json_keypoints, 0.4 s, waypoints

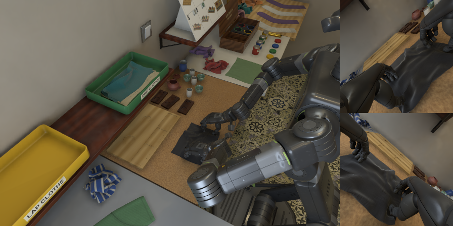R 389 -55 18, 12 5 -99, 98 15 13, 35, tips 15 24 123, 21 72 125, 4 75 125, -12 72 121, -28 74 109. L 380 122 19, 9 -4 -99, -98 17 -10, 50, tips 15 -13 125, 21 -79 125, 4 -79 125, -13 -80 121, -28 -81 109. Base. Camera 142 795 1047, 35 -60 -72, -87 -50 0
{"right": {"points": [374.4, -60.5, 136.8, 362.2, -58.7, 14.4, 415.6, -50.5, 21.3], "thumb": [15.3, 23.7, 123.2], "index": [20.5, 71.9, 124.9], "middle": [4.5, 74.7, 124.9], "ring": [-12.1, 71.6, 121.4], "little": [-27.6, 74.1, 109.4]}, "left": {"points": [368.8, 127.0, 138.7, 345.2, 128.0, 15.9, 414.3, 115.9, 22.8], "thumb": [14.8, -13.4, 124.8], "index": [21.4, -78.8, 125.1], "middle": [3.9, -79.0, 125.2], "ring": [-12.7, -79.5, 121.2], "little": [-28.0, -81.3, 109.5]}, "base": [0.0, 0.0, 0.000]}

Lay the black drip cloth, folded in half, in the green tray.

{"right": {"points": [386.9, -58.4, 132.9, 373.5, -57.4, 12.7, 403.2, -52.8, 13.2], "thumb": [16.3, 37.3, 120.5], "index": [20.5, 63.4, 123.6], "middle": [4.5, 68.8, 123.9], "ring": [-12.1, 69.5, 121.4], "little": [-27.6, 71.4, 109.4]}, "left": {"points": [377.7, 125.8, 133.4, 338.6, 129.3, 12.9, 418.7, 116.0, 13.9], "thumb": [15.6, -5.4, 124.8], "index": [21.4, -82.1, 125.1], "middle": [3.9, -82.0, 125.2], "ring": [-12.7, -82.5, 121.2], "little": [-28.0, -84.3, 109.5]}, "base": [-0.1, -0.2, 0.000]}
